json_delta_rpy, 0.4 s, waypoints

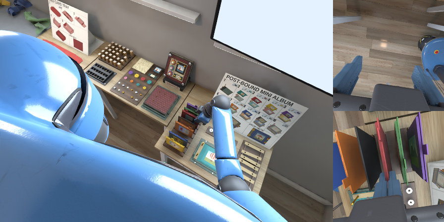R 485 90 157, -1 27 -96, 100 1 0, 5. L 258 698 200, 0 0 -100, 0 -100 0, 94. Base. Camera 85 35 938, 40 25 -88, 54 -84 0

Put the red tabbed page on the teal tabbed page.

{"right": {"position": {"x": 0.9, "y": -46.6, "z": 53.8}, "grip": 0.00}, "left": {"position": {"x": -0.3, "y": -0.1, "z": 0.1}}, "base": {"forward": 0.1, "left": 0.0, "turn_left": 0.0}}
